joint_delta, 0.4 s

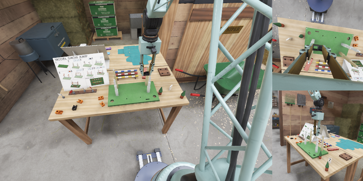R joints -13 26 112 1 42 2, 689 161 258, 0 2 -100, -17 98 2, 44. Torso joints 146. Base. Camera 58 213 754, 66 3 -75, 4 -100 0

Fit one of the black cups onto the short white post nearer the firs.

R517509504486488494491 B500500500
